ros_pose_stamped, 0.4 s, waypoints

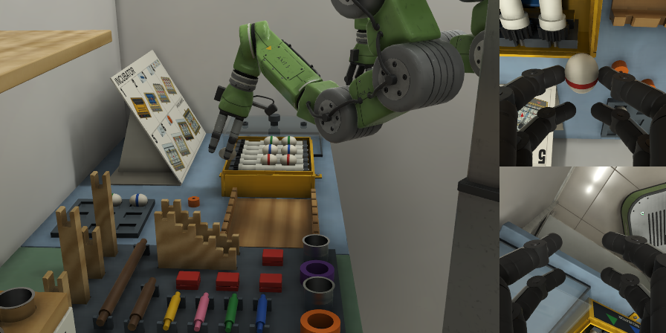R 450 -332 988, 0 0 -100, -97 24 0, 34, tips 18 -25 147, 18 25 147, -18 25 147, -18 -25 146. L 476 186 955, 25 22 -94, -66 75 0, 26, tips 19 20 147, 18 -22 147, -18 -14 145, -18 16 145. Base. Camera -457 1001 1363, 67 -65 -34, -70 -71 -2
right_pose: {position: {x: 0.4500, y: -0.3318, z: 0.9878}, orientation: {x: 0.617, y: -0.787, z: 0.000, w: 0.002}}
right_gripper: {position: 0.0341}
right_thumb: {thumb_x: 0.0184, thumb_y: -0.0252, thumb_z: 0.1470}
right_index: {index_x: 0.0184, index_y: 0.0250, index_z: 0.1469}
right_middle: {middle_x: -0.0184, middle_y: 0.0248, middle_z: 0.1465}
right_ring: {ring_x: -0.0184, ring_y: -0.0250, ring_z: 0.1464}
left_pose: {position: {x: 0.4761, y: 0.1856, z: 0.9546}, orientation: {x: -0.350, y: 0.922, z: 0.061, w: 0.157}}
left_gripper: {position: 0.0258}
left_thumb: {thumb_x: 0.0185, thumb_y: 0.0196, thumb_z: 0.1468}
left_index: {index_x: 0.0184, index_y: -0.0222, index_z: 0.1467}
left_middle: {middle_x: -0.0184, middle_y: -0.0137, middle_z: 0.1449}
left_ring: {ring_x: -0.0184, ring_y: 0.0161, ring_z: 0.1451}
base: {forward: 0.0000, left: 0.0000, turn_left: 0.000}

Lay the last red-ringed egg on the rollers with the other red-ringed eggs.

right_pose: {position: {x: 0.4500, y: -0.3322, z: 0.9878}, orientation: {x: 0.617, y: -0.787, z: 0.000, w: 0.002}}
right_gripper: {position: 0.0342}
right_thumb: {thumb_x: 0.0184, thumb_y: -0.0253, thumb_z: 0.1470}
right_index: {index_x: 0.0184, index_y: 0.0251, index_z: 0.1469}
right_middle: {middle_x: -0.0184, middle_y: 0.0254, middle_z: 0.1465}
right_ring: {ring_x: -0.0184, ring_y: -0.0251, ring_z: 0.1464}
left_pose: {position: {x: 0.4739, y: 0.1179, z: 0.9399}, orientation: {x: -0.346, y: 0.924, z: 0.058, w: 0.153}}
left_gripper: {position: 0.0103}
left_thumb: {thumb_x: 0.0185, thumb_y: 0.0126, thumb_z: 0.1447}
left_index: {index_x: 0.0184, index_y: -0.0112, index_z: 0.1437}
left_middle: {middle_x: -0.0184, middle_y: -0.0097, middle_z: 0.1439}
left_ring: {ring_x: -0.0184, ring_y: 0.0121, ring_z: 0.1441}
